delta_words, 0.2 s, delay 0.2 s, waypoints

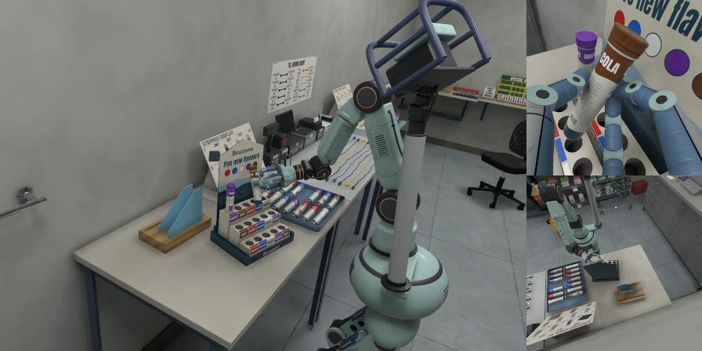R 40 619 1295, -95 24 -22, -13 34 93, 18, tips 0 -36 152, 7 2 146, -7 2 147. Base. Camera 853, 4 41 91, 99 -11 0

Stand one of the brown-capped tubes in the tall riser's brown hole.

R left 54 near 22 tipaway 15 cw 2 tipleft 14 close 15t500511498i498494497m502494498 B500501500
